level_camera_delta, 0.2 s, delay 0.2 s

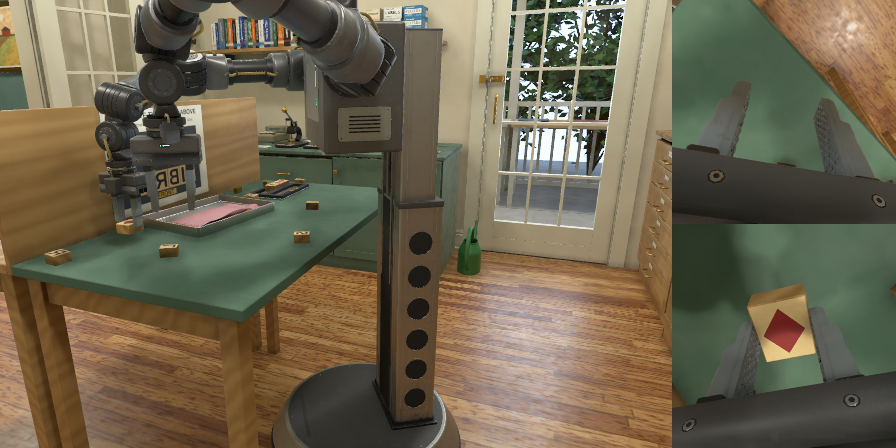R -512 314 1126, -1 100 0, 94 0 -35, 39. L -294 201 830, 0 100 0, -98 0 -18, 51. Base. Camera 384, 0 28 96, 100 1 0

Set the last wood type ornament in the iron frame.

R526492504500534499497 L500500500 B500500500
